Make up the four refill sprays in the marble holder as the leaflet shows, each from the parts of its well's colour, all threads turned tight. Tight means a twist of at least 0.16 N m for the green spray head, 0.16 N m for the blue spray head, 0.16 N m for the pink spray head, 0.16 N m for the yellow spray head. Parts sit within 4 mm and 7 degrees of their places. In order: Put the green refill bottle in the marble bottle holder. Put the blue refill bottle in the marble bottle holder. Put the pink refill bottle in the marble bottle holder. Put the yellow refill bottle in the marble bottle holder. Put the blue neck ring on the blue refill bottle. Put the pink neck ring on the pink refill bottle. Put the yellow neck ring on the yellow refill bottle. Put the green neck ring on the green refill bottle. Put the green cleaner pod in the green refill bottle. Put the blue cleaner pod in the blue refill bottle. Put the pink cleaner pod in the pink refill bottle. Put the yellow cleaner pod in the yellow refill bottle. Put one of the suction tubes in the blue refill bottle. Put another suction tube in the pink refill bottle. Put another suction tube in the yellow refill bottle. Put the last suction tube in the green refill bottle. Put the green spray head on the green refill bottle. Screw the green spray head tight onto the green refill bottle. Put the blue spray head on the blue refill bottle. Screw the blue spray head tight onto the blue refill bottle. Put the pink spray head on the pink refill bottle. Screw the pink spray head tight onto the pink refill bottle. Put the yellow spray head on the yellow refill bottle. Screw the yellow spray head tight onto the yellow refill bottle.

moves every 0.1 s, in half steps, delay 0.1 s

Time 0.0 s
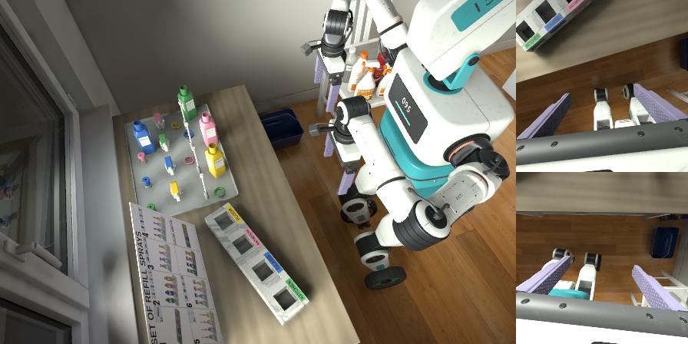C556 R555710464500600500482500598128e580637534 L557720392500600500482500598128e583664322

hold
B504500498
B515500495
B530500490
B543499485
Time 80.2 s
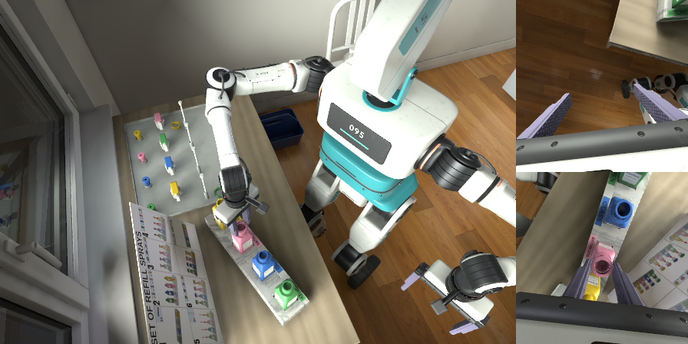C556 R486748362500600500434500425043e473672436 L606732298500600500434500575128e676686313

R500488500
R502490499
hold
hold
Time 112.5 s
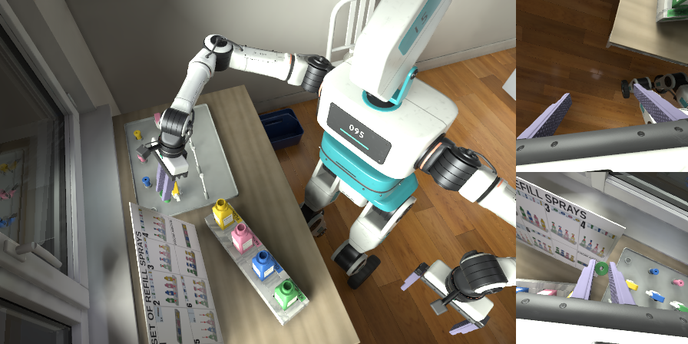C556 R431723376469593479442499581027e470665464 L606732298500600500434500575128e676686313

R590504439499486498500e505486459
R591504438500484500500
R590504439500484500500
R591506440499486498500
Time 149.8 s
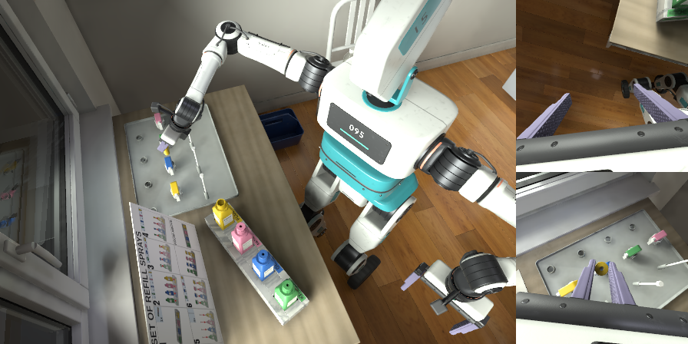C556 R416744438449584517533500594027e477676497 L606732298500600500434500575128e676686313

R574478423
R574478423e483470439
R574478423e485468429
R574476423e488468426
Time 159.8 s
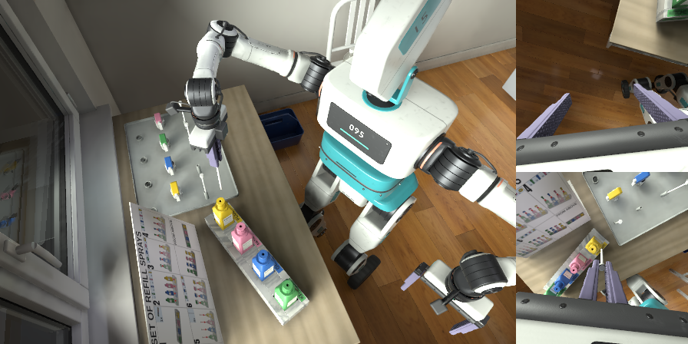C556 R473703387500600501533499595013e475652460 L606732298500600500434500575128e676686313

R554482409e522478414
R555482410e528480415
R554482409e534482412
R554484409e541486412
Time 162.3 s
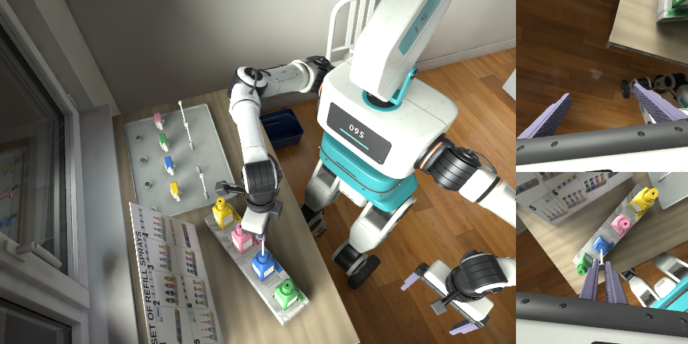C556 R503710339501600501533499594013e494653413 L606732298500600500434500575128e676686313

R500552500
R500570500
R500578500
R500582500
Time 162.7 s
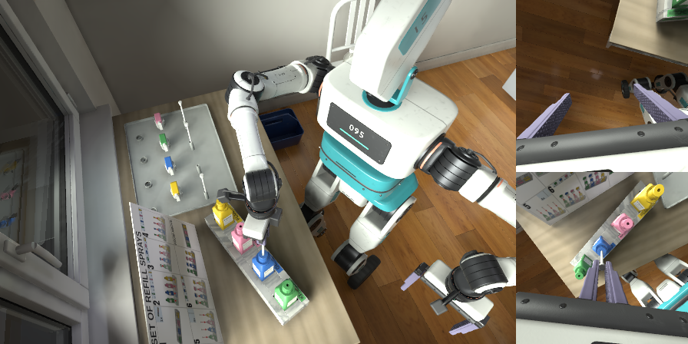C556 R503719339501600501533499594013e492657413 L606732298500600500434500575128e676686313

R500582500
R500578500
R500570500e493528495
R500552500e496518498
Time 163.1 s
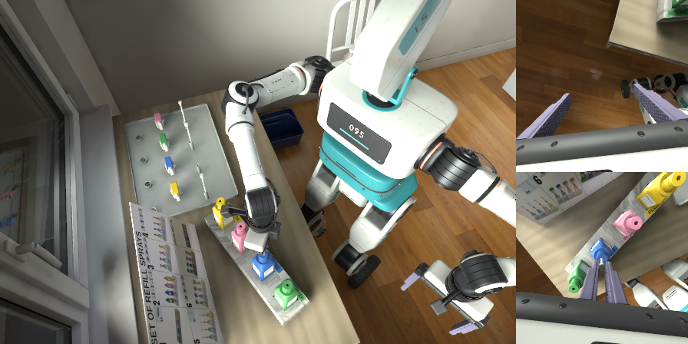C556 R503739339501600501533499594013e488666412 L606732298500600500434500575128e676686313

R500532500
hold
R500502500
hold
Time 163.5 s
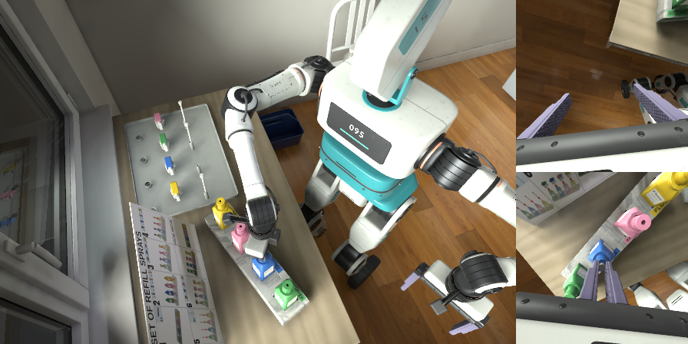C556 R503745339501600501533499594013e488668412 L606732298500600500434500575128e676686313

R500500500
R500500500500500500517
hold
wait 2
R500496500
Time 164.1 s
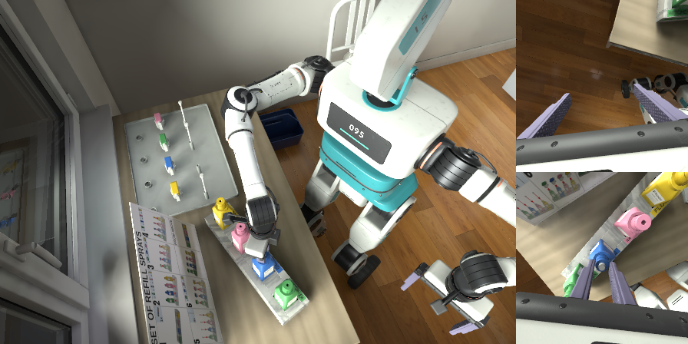C556 R503745339501600501533499594030e488668412 L606732298500600500434500575128e676686313

R500474500
R495452507
R478458539501506502500
R461478572503512503500
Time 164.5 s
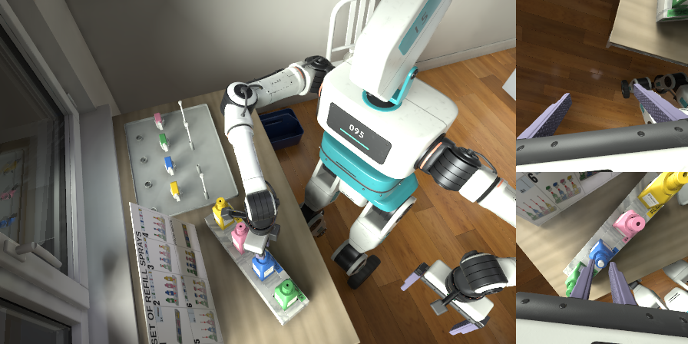C556 R501738343500600501534499594030e486664416 L606732298500600500434500575128e676686313

R449494589501516504500
R447500593501516504500
R447502593503516503500e464486585
R447502593504516502500
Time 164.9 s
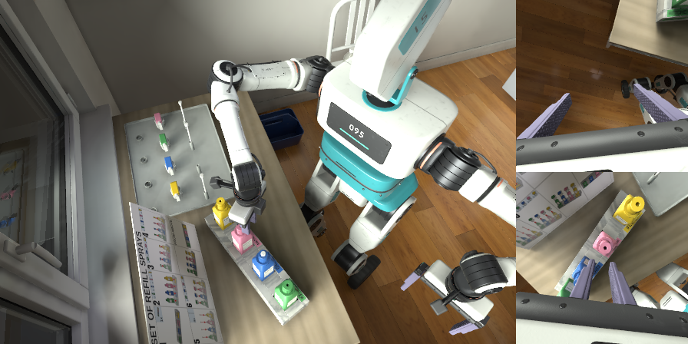C556 R491737360497600501544500590030e478661430 L606732298500600500434500575128e676686313

R447502593505516503500
R447502593504516505500
R447502593504516505500
R447502593504516502500e492502587
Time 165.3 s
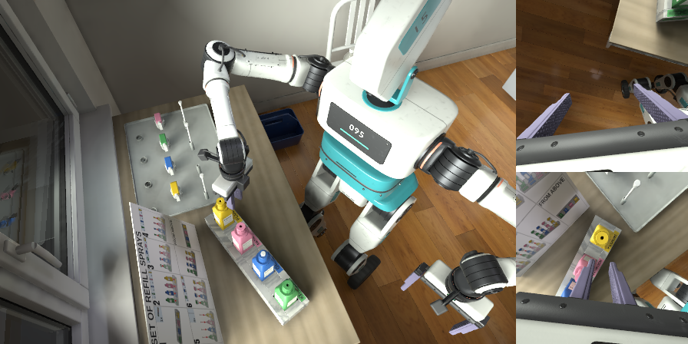C556 R478738383494600503556500583030e472661455 L606732298500600500434500575128e676686313

R450502593504516502500
R450502593504516505500
R447502593504516505500
R447502593505516503500
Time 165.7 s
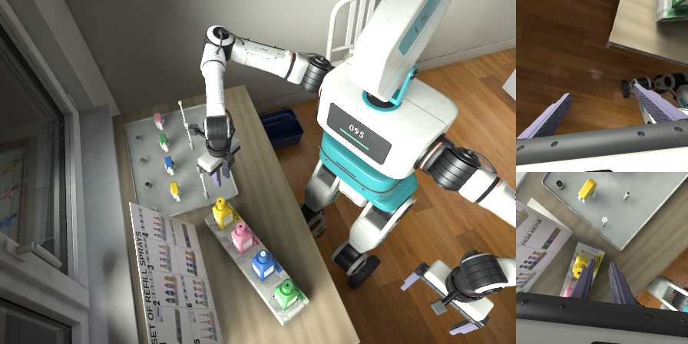C556 R467738404493600506566501575030e472663475 L606732298500600500434500575128e676686313

R447502593505516503500e514516579
R449502592505516503500e517516574
R450502593505516503500e520522572
R447502593505516503500
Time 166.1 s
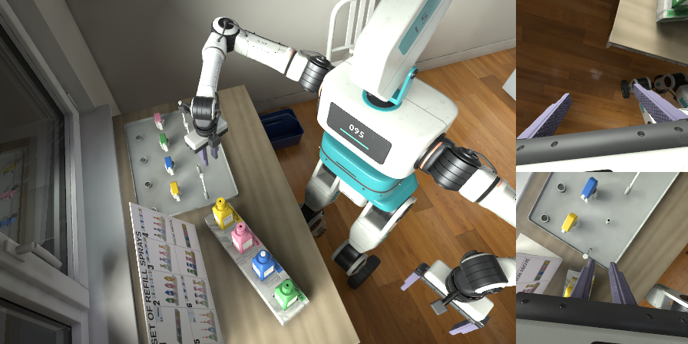C556 R456738425492599510575500567030e476668492 L606732298500600500434500575128e676686313

R447502593505514503500
R449502592505514503500
R450502593504516505500
R448500595504516505500
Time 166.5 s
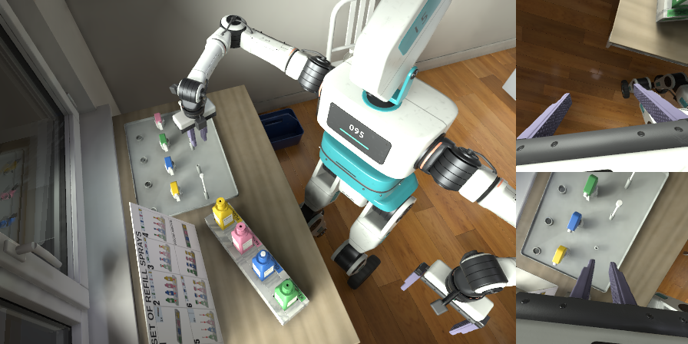C556 R444739446491599513582500558030e482675505 L606732298500600500434500575128e676686313

R447500593505516503500
R447502590505516503500
R451508588505516503500
R455514581505514503500
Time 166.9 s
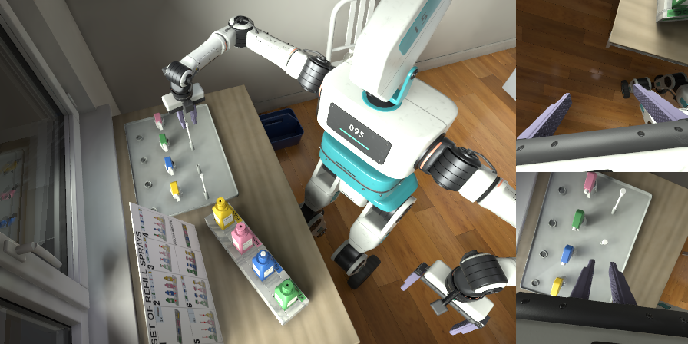C556 R435739464491598516588500548030e486680511 L606732298500600500434500575128e676686313

R474526550504508502500
R490532516
R497522500
hold
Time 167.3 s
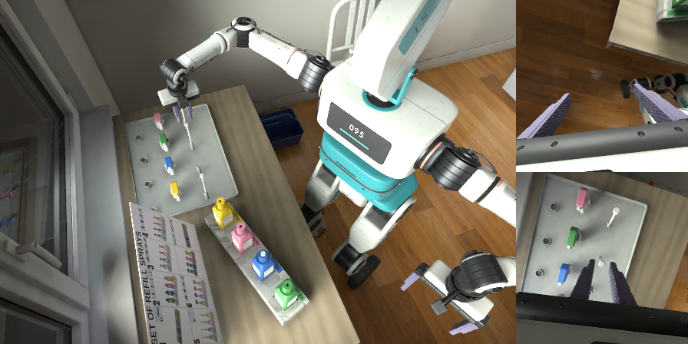C556 R430745473491598519590500544030e488683514 L606732298500600500434500575128e676686313

hold
R500500500
R500504500
R500520500
R502536499
